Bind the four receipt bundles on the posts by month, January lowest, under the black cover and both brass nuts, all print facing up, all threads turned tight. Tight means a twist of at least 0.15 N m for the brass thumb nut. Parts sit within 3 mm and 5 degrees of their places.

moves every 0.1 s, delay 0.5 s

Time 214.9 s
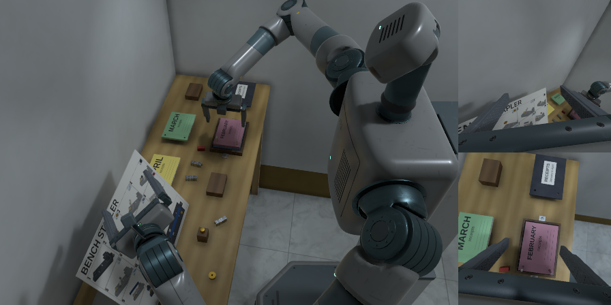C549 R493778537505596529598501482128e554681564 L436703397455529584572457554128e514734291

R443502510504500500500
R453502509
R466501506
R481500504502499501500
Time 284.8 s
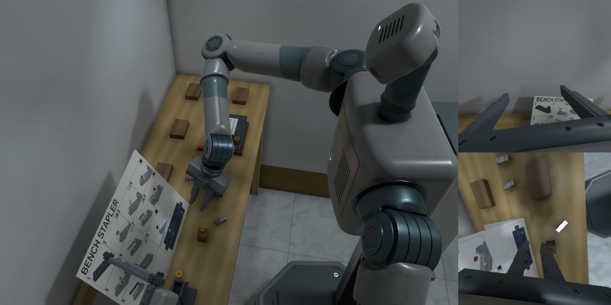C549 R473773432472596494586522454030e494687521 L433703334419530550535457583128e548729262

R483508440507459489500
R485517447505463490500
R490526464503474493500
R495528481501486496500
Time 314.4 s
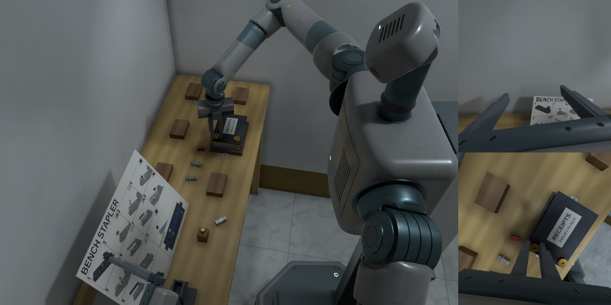C549 R486784521500600500600500497022e546672563 L433703334419530550536457583128e548729262

R500498499500571500500
R500498499500571500500
R500498499500571500500
R500498500500571501500e500501500
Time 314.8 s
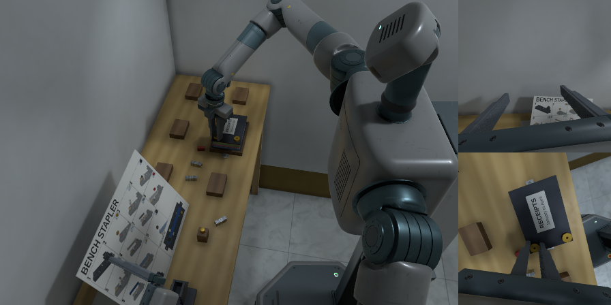C549 R486784521500600500572500431022e546672563 L433703334419530550536457583128e548729262

R499498500500571501500
R499498500500571501500
R499498500500571501500
R500498500500571501500e500500500
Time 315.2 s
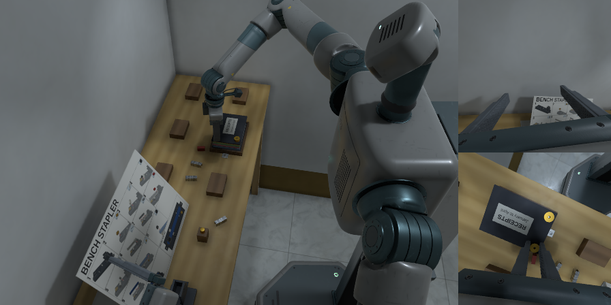C549 R486784521500600500488500401022e547674563 L433703334419530550535457583128e548729262

R500498500500571501500
R500498500500571500500
R500498500500571500500
R500498500500567500500
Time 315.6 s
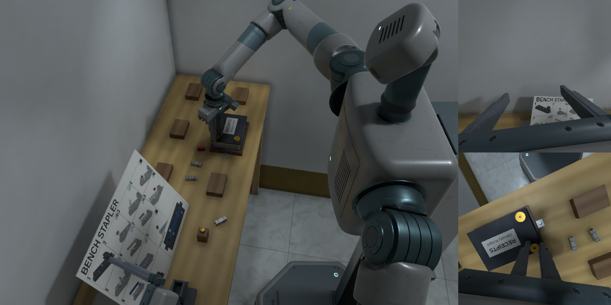C549 R486784521500600500418500442022e547674563 L433703334419530550535457583128e548730262

R500498500500548500500
hold
R500498500500509500500
hold
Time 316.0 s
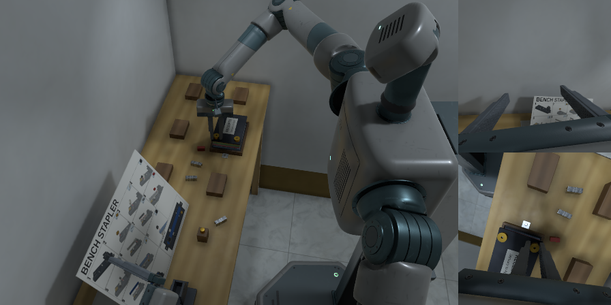C549 R486784521500600500401500511022e547674563 L433703334419530550535457583128e548729262

hold
hold
R501498500500478500510
R501498500500456500509e495495499
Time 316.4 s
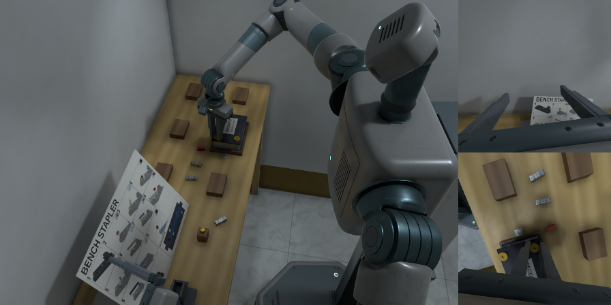C549 R486784521500600500419500559022e548676563 L433703334419530550536457583128e548729262

R501498500501439500500
R501499500501435500500
R501499499500434500500
R501499500500434500500
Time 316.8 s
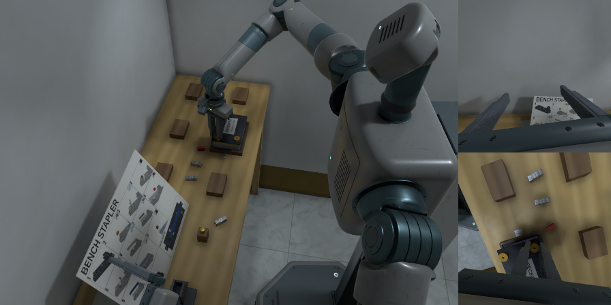C549 R486784521500600500420500560022e548676563 L433703334419530550536457583128e548729262

R501499500500434500500
R501499500500434501500e497498499
R501499499500434500500
R501499499500434500500
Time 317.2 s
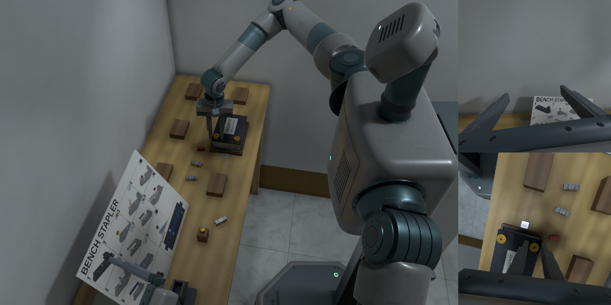C549 R486783521500600500400500497031e547674563 L433703334419530550535457583128e548729262

R501499499500434500500
R501499500500434500500e496497499
R501499500500434500500
R501499500500434500500
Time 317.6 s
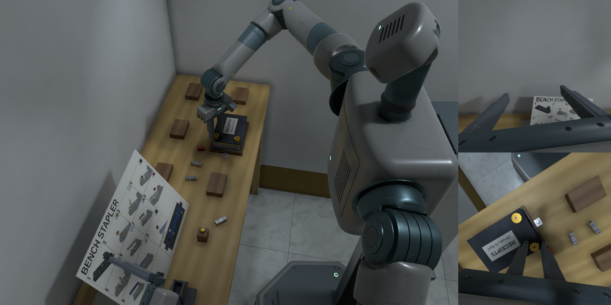C549 R486783521500600500431500428031e547674563 L433703334419530550536457583128e548729262

R501499500500434500500
R501499500500434500500
R501499500500434500500e496497499
R501499499500434500500
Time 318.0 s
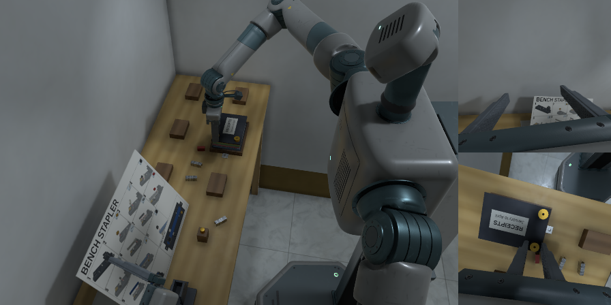C549 R486784521500600500501500400031e547673563 L433703334419530550535457583128e548729262

R501499499500434500500
R501499499500434500500
R501499500500434500500e496496499
R501499500500434500500
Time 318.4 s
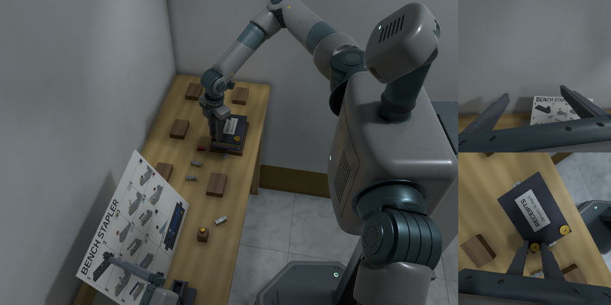C549 R486784521500600500577500436031e546673563 L433703334419530550536457583128e548729262

R501499500500434500500
R501499499500434500500
R501499499500434500500
R501499499500441500481e495495499
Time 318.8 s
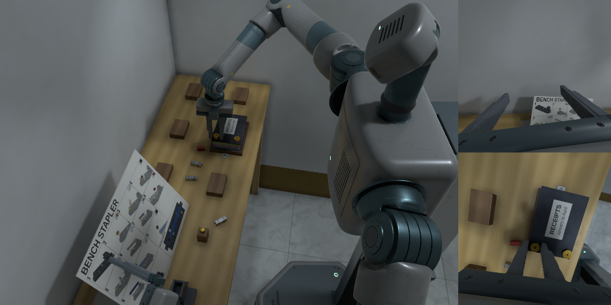C549 R486784521500600500600500498031e546672563 L433703334419530550535457583128e548729262

R501499500500476500500
R500499500500517500500
R500499500500548500500
R501499500500560500500
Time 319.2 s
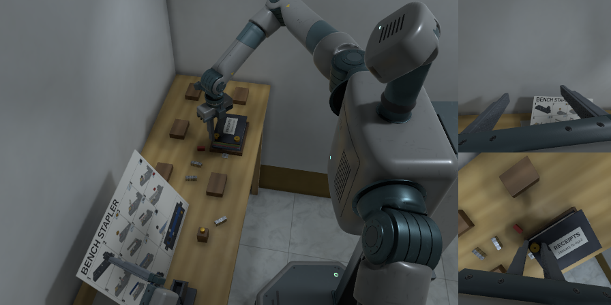C549 R486784521500600500573500569031e545671563 L433703334419530550535457583128e548729262

R501499500500563500500
R501499500500564500500e500501500
R500499500500564500500
R500499499500564500500
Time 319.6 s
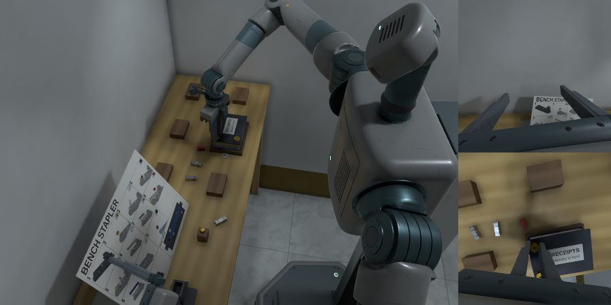C549 R486784521500600500557500582022e545670562 L433703334419530550536457583128e548729262

R500499499500563500500
R500499499500563500500
R500498500500563500500e500502500
R500498500500563500500
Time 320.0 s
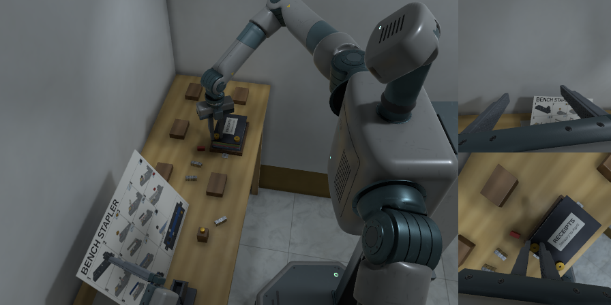C549 R486784521500600500597500523022e546671563 L433703334419530550536457583128e548729262

R500498500500557500500
R500498500500551500500
R500498500500546500500e497499499
R500498500500544500500
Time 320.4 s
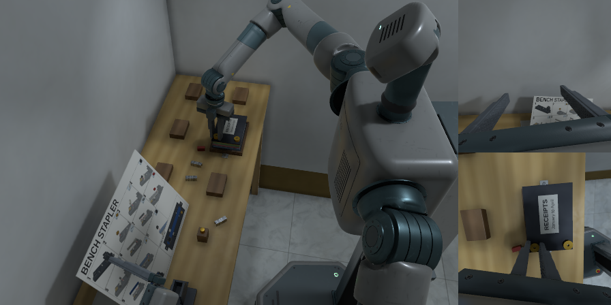C549 R486784521500600500587500451022e546672563 L433703334419530550536457583128e548729262

R500498500500543500500
R500498500500543500500
R500498500500544501500
R500498500500544501500
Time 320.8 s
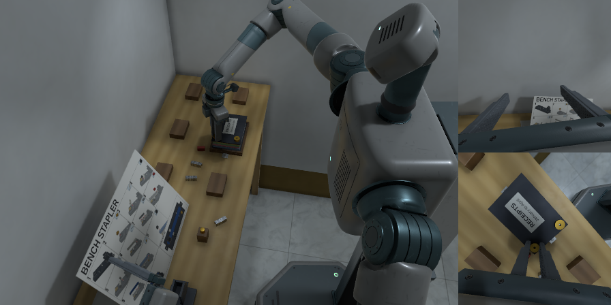C549 R486784521500600500539500408022e547673563 L433703334419530550536457583128e548730262

R500498500500544501500
R500498500500542501500
R500498500500534500500
R501499500500500500500
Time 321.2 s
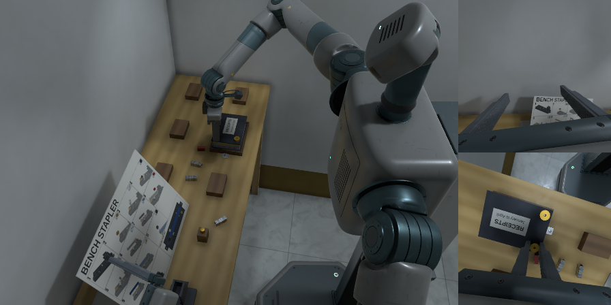C549 R486784521500600500490500401022e546673563 L433703334419530550535457583128e548729262

hold
hold
hold
hold
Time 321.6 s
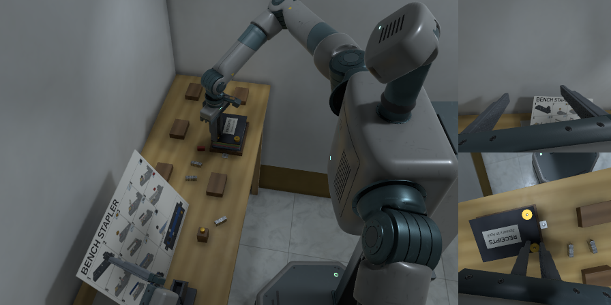C549 R486784521500600500443500418022e547674563 L433703334419530550535457583128e548729262

R501499499500500500500
R501499499500505500500
R501499499500511500500
R501499499500516500500
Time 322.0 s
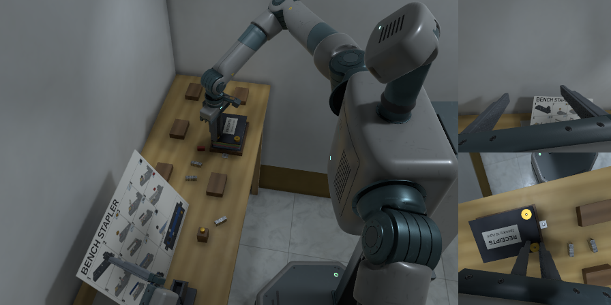C549 R486784521500600500447500415022e547674563 L433703334419530550535457583128e548729262

R501499499500517500500
R501499500500513500500
hold
hold
hold
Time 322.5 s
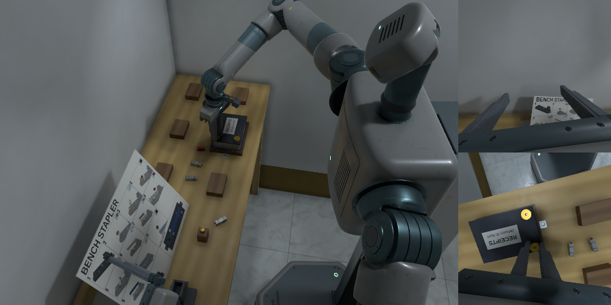C549 R486784521500600500444500417022e547674563 L433703334419530550536457583128e548729262

R501499499500506500500
R501499499500512500500
R501499499500517500500
R501499499500517500500
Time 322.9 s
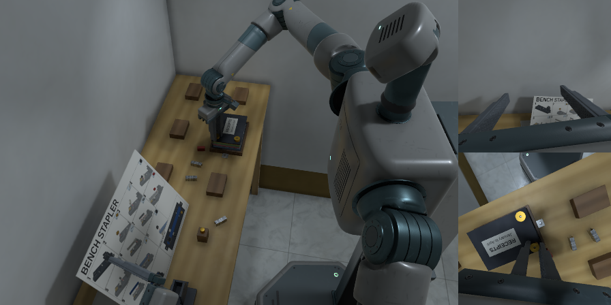C549 R486784521500600500432500427022e548675563 L433703334419530550535457583128e548729262

R501499500500512500500
hold
hold
hold
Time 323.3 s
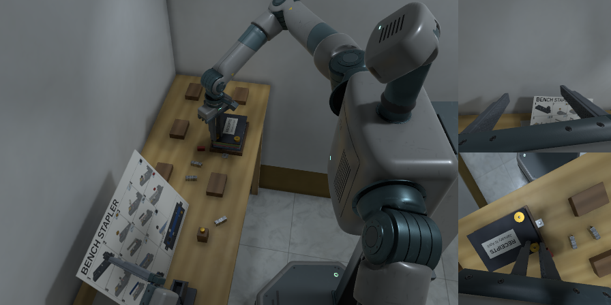C549 R486784521500600500428500431022e548675563 L433703334419530550535457583128e548729262

R501499500501501501516
hold
hold
R501499499500500500500
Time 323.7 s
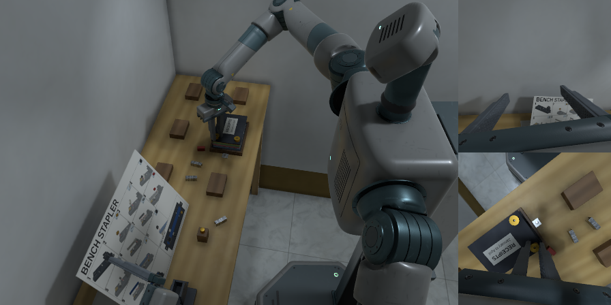C549 R486784521500600500418500442021e548675563 L433703334419530550535457583128e548729262

R501497499
R501487499
R502475498501498501540e506490503
R508465495503494504540e514487505
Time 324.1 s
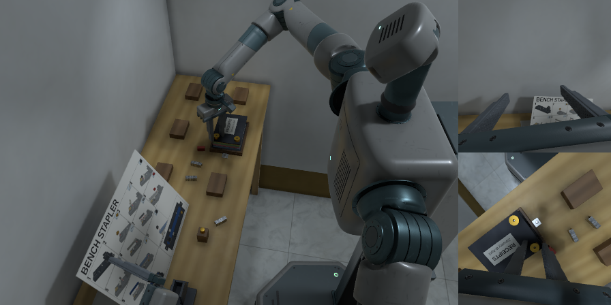C549 R486784521500600500418500443037e548675563 L433703334419530550535457583128e548729262

R515461491505489507535e522486507
R520463487507485509500
R522468486508484510500
R522472485509484510500
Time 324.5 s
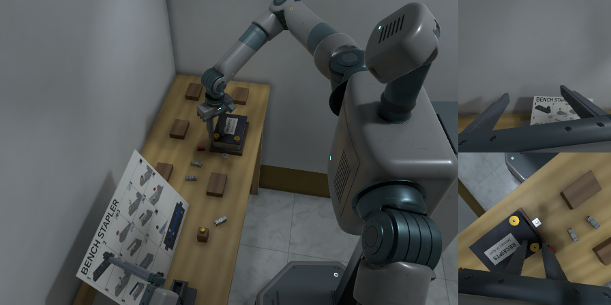C549 R486782521500600500418500443037e548675563 L433703334419530550535457583128e548729262

R521474486509484509500
R518478488509486507500
R514483491507490505500
R509490494504494503500
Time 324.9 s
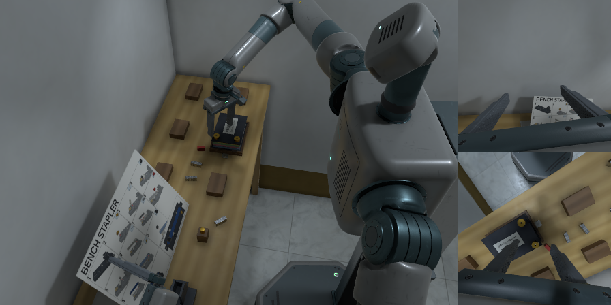C549 R491769518491599506426497433080e555670565 L433703334419530550536457583128e548729262

hold
hold
hold
hold
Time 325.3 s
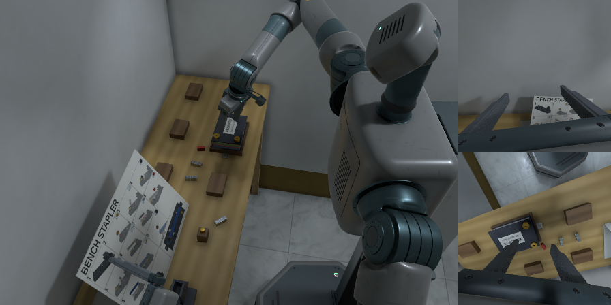C549 R497761514479597513439498420080e562669567 L433703334419530550536457583128e548729262

hold
hold
hold
hold
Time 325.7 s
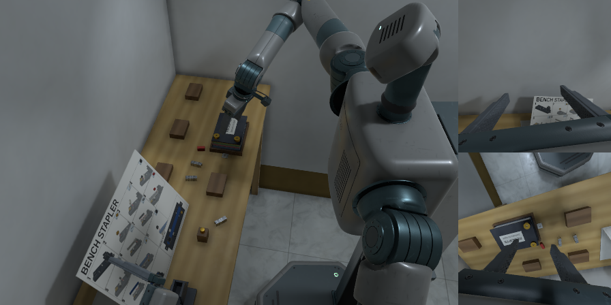C549 R499760513477596515442499418080e563669567 L433703334419530550535457583128e548729262

hold
hold
hold
hold
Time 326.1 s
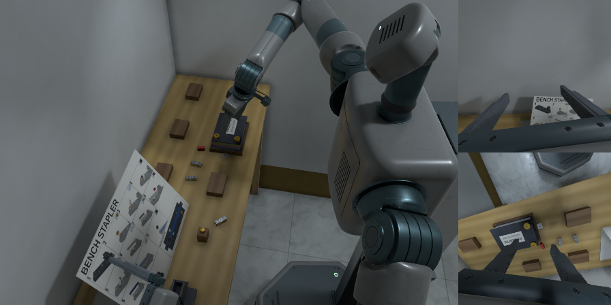C549 R499760513477596515442499418080e563669567 L433703334419530550536457583128e548729262

hold
hold
hold
hold
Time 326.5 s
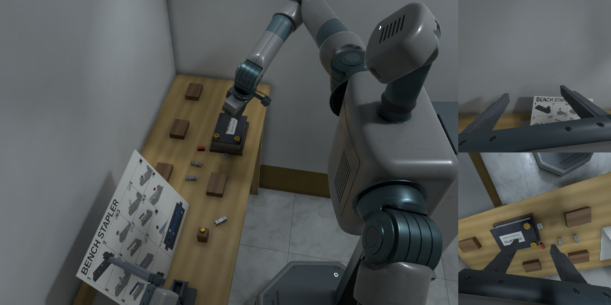C549 R499760513477596515442499418080e563669567 L433703334419530550536457583128e548729262

done
